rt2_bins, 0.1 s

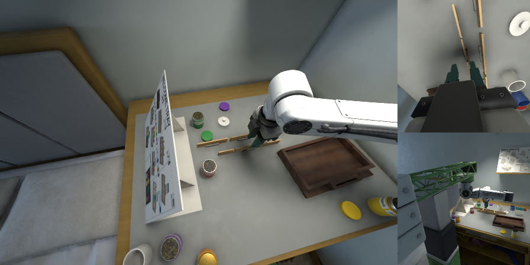R 699 -68 109, -1 0 -100, 100 -5 -1, 30. Base. Head -12 58. Camera 510 181 540, 52 -11 -85, -21 -98 0

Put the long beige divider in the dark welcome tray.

0 129 130 121 127 128 130 175 128 128 128 128 128
